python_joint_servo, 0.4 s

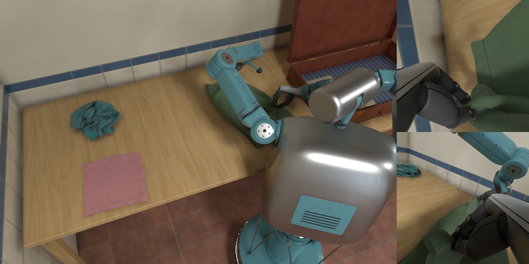R joints 126 5 -98 114 -115 31 -93, 355 203 158, -28 43 -86, 59 78 20, 0, tips 13 36 124, 21 47 125, 4 47 126. L joints -35 133 39 94 76 -79 35, 567 456 104, -38 57 -73, -92 -21 32, 0, tips 16 -35 125, 21 -49 125, 8 -49 125. Torso joints 157. Base. Camera -622 302 1115, 61 15 -78, 25 -97 0
right.servo_j([2.199, 0.090, -1.707, 1.984, -2.013, 0.541, -1.624])
right.gripper.move(0.000)
right.move_thumb(0.013, 0.036, 0.124)
right.move_index(0.021, 0.047, 0.125)
right.move_middle(0.004, 0.047, 0.126)
left.servo_j([-0.618, 2.322, 0.684, 1.635, 1.324, -1.377, 0.607])
left.gripper.move(0.000)
left.move_thumb(0.016, -0.035, 0.125)
left.move_index(0.021, -0.049, 0.125)
left.move_middle(0.008, -0.049, 0.125)
torso.move(0.157)
base.move(0.000, 0.000, 0.000)

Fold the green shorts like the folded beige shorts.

right.servo_j([2.039, 0.177, -1.749, 2.032, -2.202, 0.532, -1.559])
right.move_thumb(0.019, 0.069, 0.108)
right.move_index(0.018, 0.025, 0.112)
right.move_middle(0.005, 0.035, 0.119)
left.servo_j([-0.724, 2.410, 0.708, 1.574, 1.300, -1.409, 0.629])
left.move_thumb(0.019, -0.071, 0.108)
left.move_index(0.018, -0.026, 0.113)
left.move_middle(0.005, -0.040, 0.119)
torso.move(0.156)
